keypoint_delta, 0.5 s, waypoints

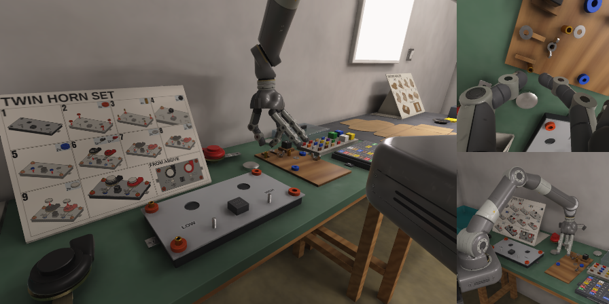R 137 253 781, 7 100 -6, 79 -9 -60, 16, tips 0 -21 175, 30 124 157, 0 19 178, -30 125 157. Camera 327, 0 36 93, 100 0 0

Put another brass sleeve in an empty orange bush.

R500536499503500499496501505t500500500i500500500m500500500r500500501
